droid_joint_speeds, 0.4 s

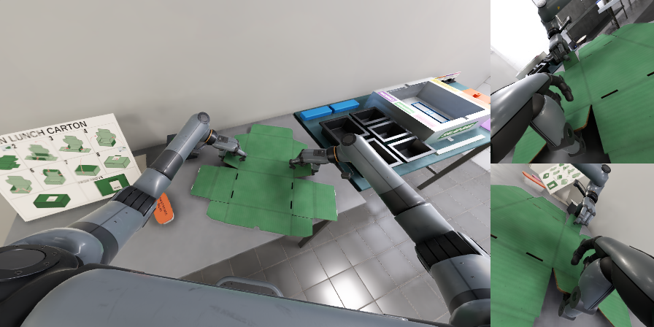R joints 31 40 -30 79 96 -63 -67, 594 -155 835, 5 25 -97, 19 95 26, 27, tips 18 16 108, 27 76 108, 6 44 75, -13 40 66. L joints 33 23 -16 69 80 -78 -73, 608 124 835, 2 -26 -97, -9 96 -26, 27, tips 17 -16 108, 27 -76 109, 6 -44 75, -13 -40 67. Torso joints 697. Base. Head 8 52. Camera 125 11 1445, 61 9 -79, 14 -99 0

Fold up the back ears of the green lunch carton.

[0.02, -0.12, 0.01, 0.14, -0.01, 0.11, 0.14, 0.72, -0.003, 0.000, 0.000, 0.000, 0.000, 0.000, 0.000, 0.000, 0.000, 0.000, 0.000, 0.000, -0.02, -0.14, 0.01, 0.17, 0.03, 0.07, 0.15, 0.72, 0.000, 0.000, 0.000, 0.000, 0.000, 0.000, 0.000, 0.000, 0.000, 0.000, 0.000, 0.000, 0.000, 0.000, 0.000, 0.000, 0.00, 0.00]
